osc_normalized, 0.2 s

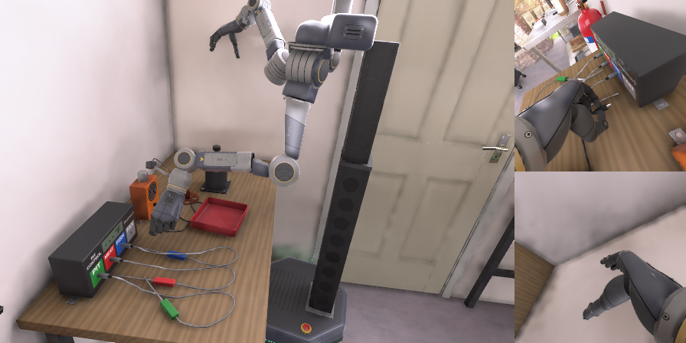R 498 -139 523, 20 -30 -93, 98 13 17, 96, tips 15 -12 123, 21 106 124, 4 106 125, -13 107 122, -28 104 102. L 425 493 43, 22 4 -97, 19 -98 0, 0, tips 18 -36 106, 18 -57 108, 7 -45 62, -10 -44 55, -22 -42 51. Base. Camera -54 1082 629, 26 -86 -45, -94 -32 7

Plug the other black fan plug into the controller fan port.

[0.000, 0.000, 0.000, 0.000, 0.000, 0.000, -1.00, 0.000, 0.000, 0.000, 0.000, 0.000, 0.000, 0.000, 0.000, 0.000, 0.000, 0.000, 0.000, 0.000, 0.000, 0.000, 0.001, 0.103, -0.055, 0.000, -0.001, 0.045, 0.99, 0.004, -0.014, -0.011, 0.003, 0.011, -0.011, 0.000, 0.000, 0.000, 0.002, 0.000, 0.007, 0.000, 0.000, 0.000, 0.000, 0.000, 0.000]
